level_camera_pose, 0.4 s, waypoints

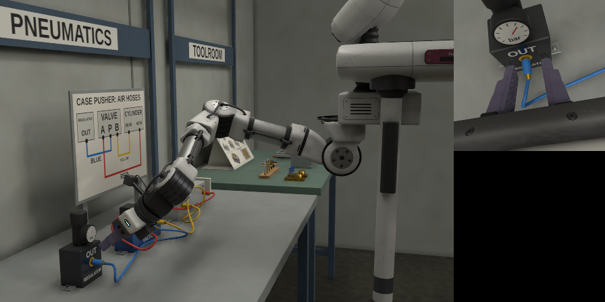R -279 369 1106, -73 64 24, 32 2 95, 31. Base. Camera 468, 0 14 99, 100 1 0
R430592526427564524532502595031 B500500500

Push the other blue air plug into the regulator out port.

R447573541428557540549502587031
